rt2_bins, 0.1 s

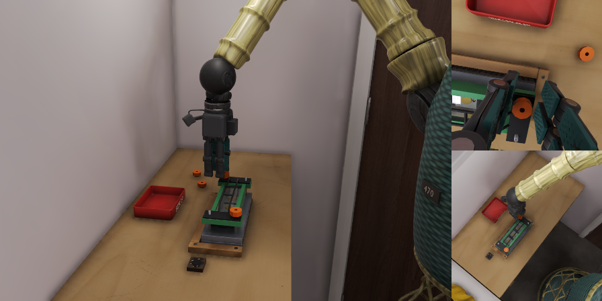R 602 -270 985, 1 0 -100, -32 -95 0, 32. Camera 631 663 1364, -5 -94 -34, -100 5 1

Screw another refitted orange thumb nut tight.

0 129 129 128 127 128 143 182
